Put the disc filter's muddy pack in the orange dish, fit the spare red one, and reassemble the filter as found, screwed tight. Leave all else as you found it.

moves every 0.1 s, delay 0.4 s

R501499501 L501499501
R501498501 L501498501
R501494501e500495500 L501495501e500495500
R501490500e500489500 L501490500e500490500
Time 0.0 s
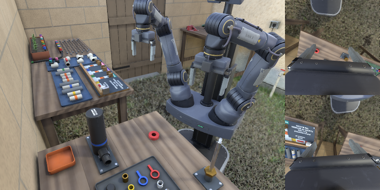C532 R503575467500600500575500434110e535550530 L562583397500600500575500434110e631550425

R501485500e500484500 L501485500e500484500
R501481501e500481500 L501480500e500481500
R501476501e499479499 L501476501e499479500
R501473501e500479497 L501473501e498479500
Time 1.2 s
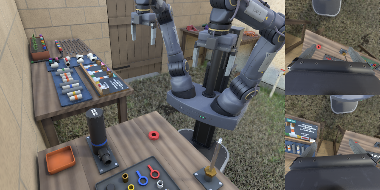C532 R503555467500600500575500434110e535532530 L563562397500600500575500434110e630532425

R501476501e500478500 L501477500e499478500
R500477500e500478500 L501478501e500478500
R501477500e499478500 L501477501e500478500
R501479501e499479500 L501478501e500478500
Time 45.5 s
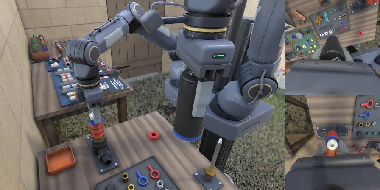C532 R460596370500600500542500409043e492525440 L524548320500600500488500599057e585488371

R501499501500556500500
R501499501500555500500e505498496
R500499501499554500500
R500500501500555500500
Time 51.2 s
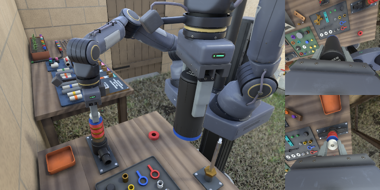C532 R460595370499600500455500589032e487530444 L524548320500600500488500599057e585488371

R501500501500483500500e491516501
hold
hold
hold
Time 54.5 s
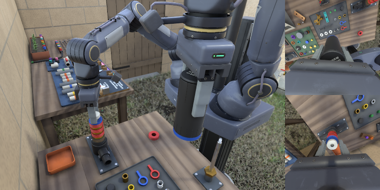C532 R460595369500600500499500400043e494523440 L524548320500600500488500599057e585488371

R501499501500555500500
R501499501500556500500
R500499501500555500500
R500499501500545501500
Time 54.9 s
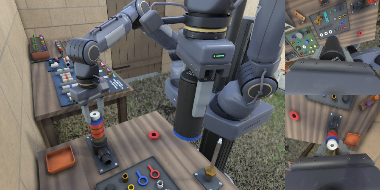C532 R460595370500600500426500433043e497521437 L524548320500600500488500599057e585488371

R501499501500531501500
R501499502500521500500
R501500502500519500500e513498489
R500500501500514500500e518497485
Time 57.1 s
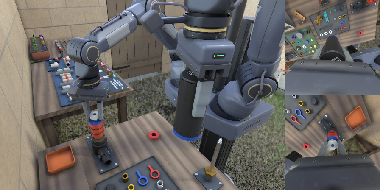C532 R460595370500600500400500498033e505517432 L524548320500600500488500599057e585488371

R500500501500445500500
R500500501500444500500
R500500501500444500500
R500500501500445500500e489508506
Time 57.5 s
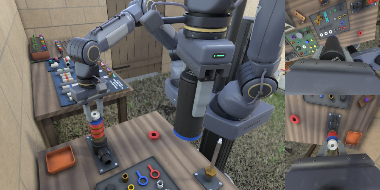C532 R460595370500600500434500425033e502518434 L524548320500600500488500599057e584488371

R500500501500446500500
R500500501500445500500
R500500500500444500500
R500500500500445500500
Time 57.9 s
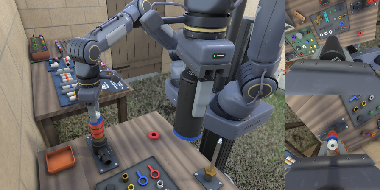C532 R460595370500600500511500401033e499520437 L524548320500600500488500599057e584488371

R500500500500444500500
R500500500500445500500
R500500500500445500500
R500500500500446500500
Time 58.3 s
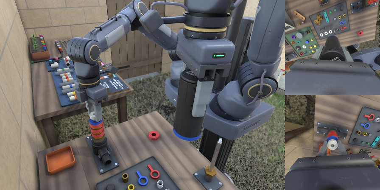C532 R460595370500600500580500440033e495522439 L524548320500600500488500599057e584488371

R500500500500444500500e492509503
R501500500500445500500
R501500500500444500500
R501500500500445500500
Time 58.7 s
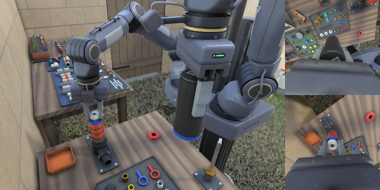C532 R460595370500600500598500518033e492524441 L524548320500600500488500599057e584488371

R501499500500445500500
R501499500500444500500
R501499500500445500500e493510502
R501498501500444500500
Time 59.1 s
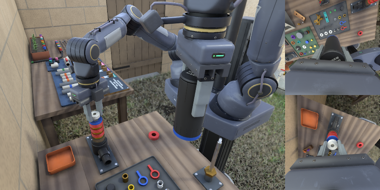C532 R460595370500600500554500584033e489527442 L524548320500600500488500599057e584488371

R501498501500444500500
R501497501500446500500
R501497501500459500500
R501497501500473500500
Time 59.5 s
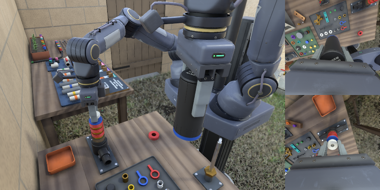C532 R460595370500600500475500597033e487530443 L524548320500600500488500599057e584488371

R501497501500479500500e497508499
R501499501500482500500e491518501
R500500501500490500500
hold
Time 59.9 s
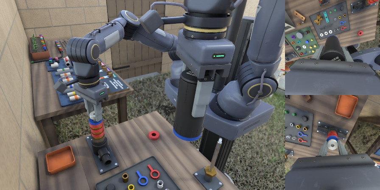C532 R460595370500600500419500559033e485532444 L524548320500600500488500599057e585488371

hold
hold
hold
R501496501500502500500
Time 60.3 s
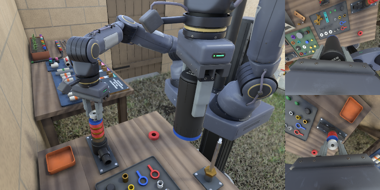C532 R460594369500600500409500541033e483536445 L524548320500600500488500599057e585488371

R501491502500504500500
R502486506500508500500
R504485511500511500500
R506492522500513500500e495491523
R508505530500514500500e491493532
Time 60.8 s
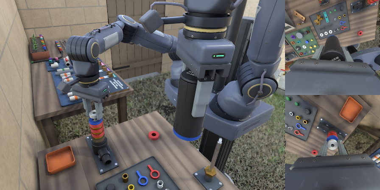C532 R460593369500600500410500543033e483536445 L524548320500600500488500599057e585488371

R508521532500514499500e490498532
R508535529500514499500e491503527
R506544523500514500500e491508520
R506549519500514500500e491512514
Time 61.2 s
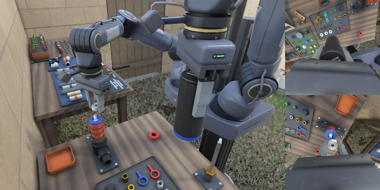C532 R462589376499600500418500557033e483532450 L524548320500600500488500599057e585488371

R505550517500514500500e491515510
R505550516500514500500e492516507
R504547514500513500500e492518504
R504545513500512500500
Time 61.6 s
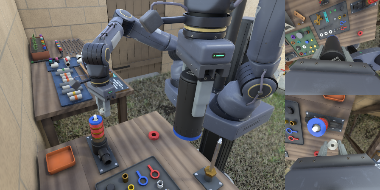C532 R465605387500600500432500573033e479532462 L524548320500600500488500599057e584488371

R503537509500509500500
R502526505500505500500
R501515502500502500500
R501507500
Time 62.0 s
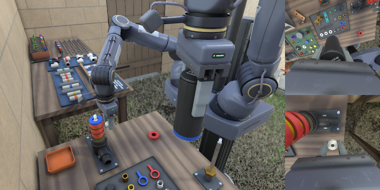C532 R466627393500600500448500585033e476539466 L524548320500600500488500599057e584488371

hold
R501503501500500501513
hold
R501503501500500500500
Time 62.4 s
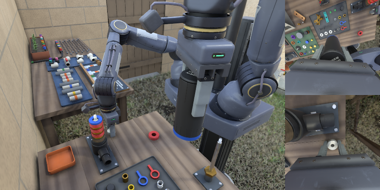C532 R467637395500600500454500589033e474544465 L524548320500600500488500599057e584488371

hold
hold
hold
hold
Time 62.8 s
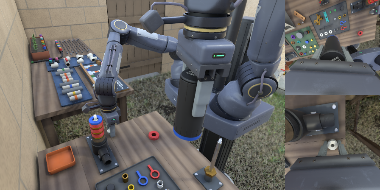C532 R467637395500600500454500589033e474544465 L524548320500600500488500599057e584488371

hold
R501493499
R501484498500499500517
R500469497500497500500
R500457495500497500500
R499451492500496500500e507482500
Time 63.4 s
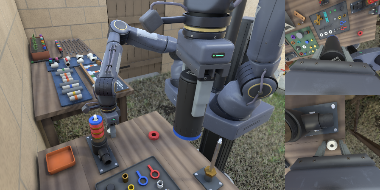C532 R467637395500600500454500589045e474544466 L524548320500600500488500599057e584488371

R498449489500496500500e507484497
R497448488500496500500e508484494
R497448486500496500500e509485490
R497453483500496500500e509489485
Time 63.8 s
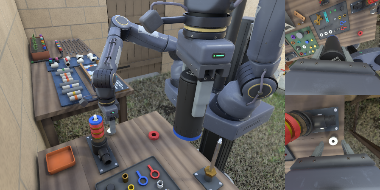C532 R467626394500600500452500588062e476538466 L524548320500600500488500599057e585488371

R495456478500496500500e509494478
R493469471500496500500
R492483465500496500500
R493504469500496501500
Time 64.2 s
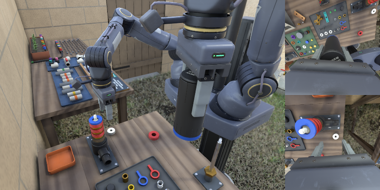C532 R465604388500600500446500584062e479531464 L524548320500600500488500599057e584488371

R495521478500496501500
R497535489500496500500
R499542497500496500500
R500540501
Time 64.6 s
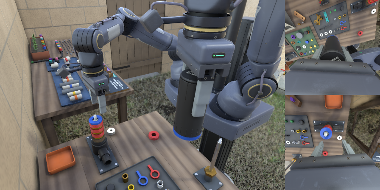C532 R462590376500600500441501581062e483531452 L524548320500600500488500599057e584488371

R500531501499498501500
R501518501
R501509501500499500500
R501503501e498507499
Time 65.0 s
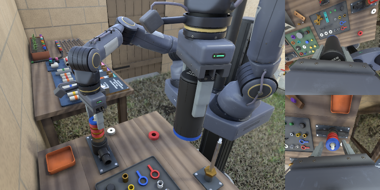C532 R460603369500600500437500577062e482539445 L524548320500600500488500599057e585488371

hold
hold
hold
R500499501500500500475
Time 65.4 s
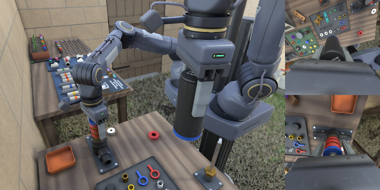C532 R460613370500600500435500576062e481542445 L524548320500600500488500599057e585488371

hold
hold
hold
hold
hold
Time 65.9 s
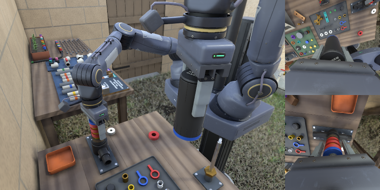C532 R460613370500600500435500576062e480544445 L524548320500600500488500599057e585488371

hold
hold
hold
hold
R501500501500500500492
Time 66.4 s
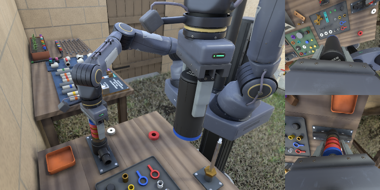C532 R460613369500600500435500576047e480544445 L524548320500600500488500599057e585488371

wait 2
R501493501
R501484501500499500500
R501471501499497500500
R501462501500497500500
R501456501500497500500
R504456501500496500500
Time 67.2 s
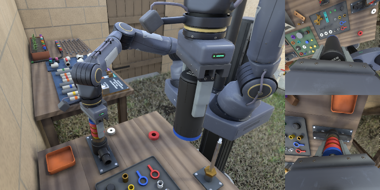C532 R460611370500600500435500576045e481543445 L524548320500600500488500599057e585488371

R512466503500496500500
R521480504500496500500
R528502505500496500500e498495509
R531522505500496500500e494503509
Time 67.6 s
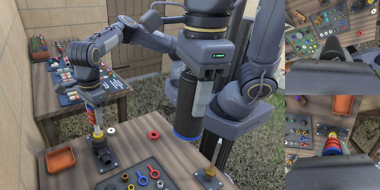C532 R460595370500600500431500572045e483537445 L524548320500600500488500599057e585488371

R527539504500496500500e492510506
R523548504500496500500
R520551504500496500500
R519553504500496500500
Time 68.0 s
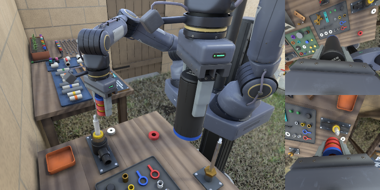C532 R470591371500600500427500568045e485531448 L524548320500600500488500599057e585488371

R518552503500496500500
R517549503499496500500e493525494
R513543502499497500500
R508535502499498500500
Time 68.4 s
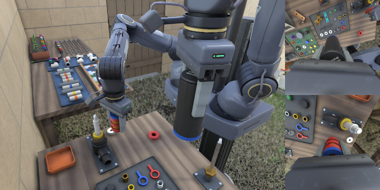C532 R479612372500600500423499563045e482536449 L524548320500600500488500599057e584488371

R504522501
R502511501500499500500
R501503501
R500500501500500500513
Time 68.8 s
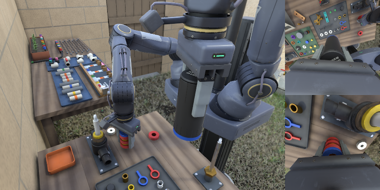C532 R485632372500600500420500560045e479545446 L524548320500600500488500599057e585488371

hold
hold
hold
hold
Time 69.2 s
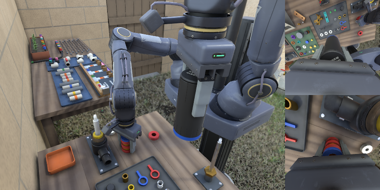C532 R486637373500600500419500558045e479548445 L524548320500600500488500599057e585488371

R501499501
hold
hold
hold
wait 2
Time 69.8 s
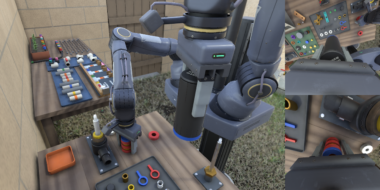C532 R486637373500600500419500559058e479549445 L524548320500600500488500599057e584488371

R500499500
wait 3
R501491501
R501481501
R501467501
R500457501499500500504
R496457501498500502500e503479512
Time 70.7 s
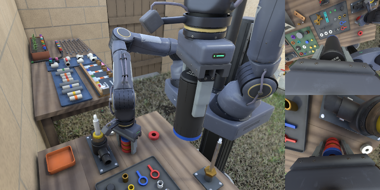C532 R486637372500600500419500559058e479549445 L524548320500600500488500599057e584488371

R492462501495501504500e502481515
R486473502491502507500e500482521
R481481503488503510500
R478487504486503511500
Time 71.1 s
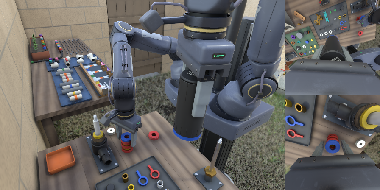C532 R486624373500600499419500559058e480541447 L524548320500600500488500599057e585488371

R478489503485502511500
R477489503485502512500
R477490503485503512500
R478494501487503510500
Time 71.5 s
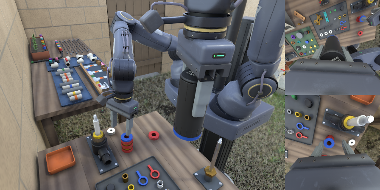C532 R480612373489599487421499561062e481533456 L524548320500600500488500599057e584488371

R480499499489502508500e498501511
R483509494493501506500e494511501
R486518490496501503500
R489521489
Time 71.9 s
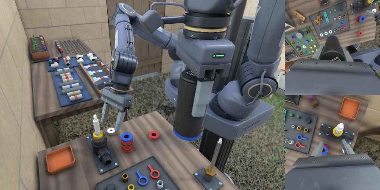C532 R470607374472590467423499564062e481526466 L524548320500600500488500599057e584488371

R492518490
R495513494
R498506497
R500502500
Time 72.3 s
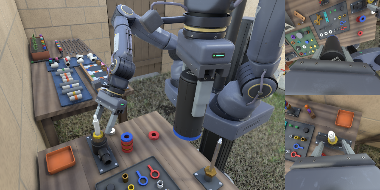C532 R462611372464583458425500566062e480530467 L524548320500600500488500599057e584488371

hold
hold
R500499501500500500476
hold
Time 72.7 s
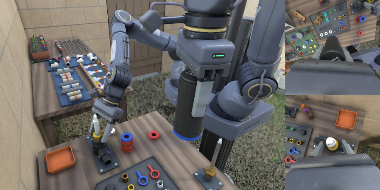C532 R459617368463583458425500566062e478534464 L524548320500600500488500599057e584488371

hold
hold
hold
hold
hold
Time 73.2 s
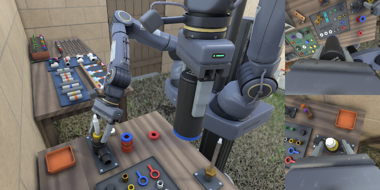C532 R459617368463583458425500566059e478534464 L524548320500600500488500599057e584488371

hold
R501495501
R501489501
R501480500
R501473500
R501466501e505487508
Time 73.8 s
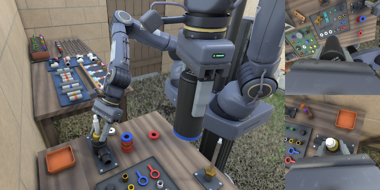C532 R459617368463583458425500566044e478534464 L524548320500600500488500599057e584488371

R501461501e506486509
R500459500e507486508
R498461499e507488506
R492467498e504493503
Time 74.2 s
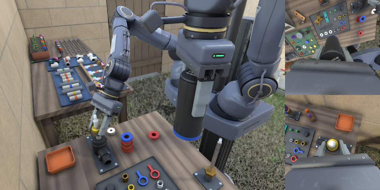C532 R459608368463583458425500566044e480530465 L524548320500600500488500599057e584488371

R485477496
R475489494
R468503492
R464514490
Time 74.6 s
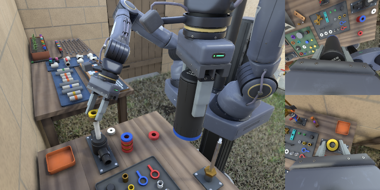C532 R458591368463583458425500566044e483524469 L524548320500600500488500599057e584488371

R464522490
R466528490
R469531491e489533485
R472536493
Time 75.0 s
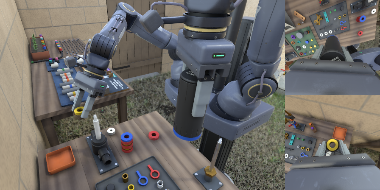C532 R447589365464583458425500566044e482526467 L524548320500600500488500599057e584488371

R477536494
R481534495
R486528496
R491519498
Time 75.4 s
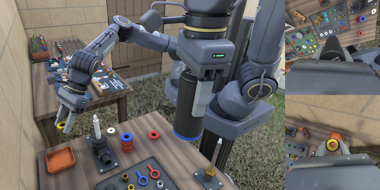C532 R432602361464583458425500566044e477539460 L524548320500600500488500599057e585488371

R495512499
hold
R500501501
hold
